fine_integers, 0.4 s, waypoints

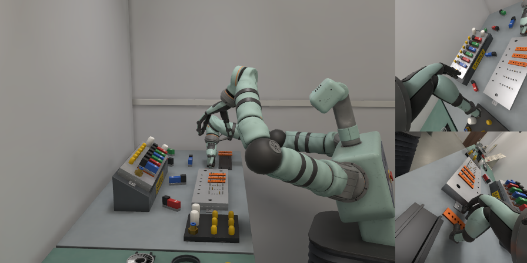R 668 -123 10, 0 1 -100, -19 98 1, 18, tips 14 18 91, 14 61 92, 5 37 63. L 504 248 266, 0 0 -100, -100 0 0, 81, tips 13 10 103, 18 -89 104, 3 -90 105. Base. Camera 52 1368 549, 41 -89 -22, -91 -42 0
66840,-12348,968,-2995,31263,97,1784,1372,1831,9064,1382,6094,9155,505,3656,6272,50363,24768,26645,22204,-22198,-25,8060,1272,1031,10332,1779,-8904,10426,343,-8953,10525,0,0,0

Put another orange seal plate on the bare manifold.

66824,-12325,-422,-2923,31285,62,1794,1428,1846,9063,1378,6088,9119,505,3687,6277,50350,24764,26661,22215,-22207,-20,8060,1272,1031,10332,1779,-8904,10426,343,-8953,10525,1,0,0
